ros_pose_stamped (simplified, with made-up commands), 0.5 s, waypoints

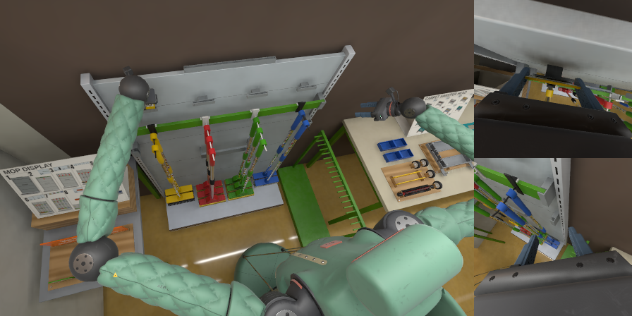R 564 -588 471, 65 31 -70, 43 -90 0, 60. L 955 322 565, 48 -4 -88, -26 -96 -10, 89. Base. Camera 295 339 1355, 32 -27 -91, -48 -87 9
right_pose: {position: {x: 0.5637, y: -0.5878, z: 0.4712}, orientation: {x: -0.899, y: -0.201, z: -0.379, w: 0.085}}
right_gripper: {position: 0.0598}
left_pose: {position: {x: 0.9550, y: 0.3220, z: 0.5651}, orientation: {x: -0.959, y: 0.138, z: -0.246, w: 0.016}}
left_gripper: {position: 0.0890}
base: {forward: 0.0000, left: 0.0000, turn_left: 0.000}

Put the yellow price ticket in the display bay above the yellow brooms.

right_pose: {position: {x: 0.5637, y: -0.5882, z: 0.4710}, orientation: {x: -0.899, y: -0.201, z: -0.379, w: 0.085}}
left_pose: {position: {x: 0.9547, y: 0.3214, z: 0.5531}, orientation: {x: -0.962, y: 0.131, z: -0.241, w: -0.013}}
left_gripper: {position: 0.0793}
base: {forward: 0.0000, left: -0.0001, turn_left: 0.000}
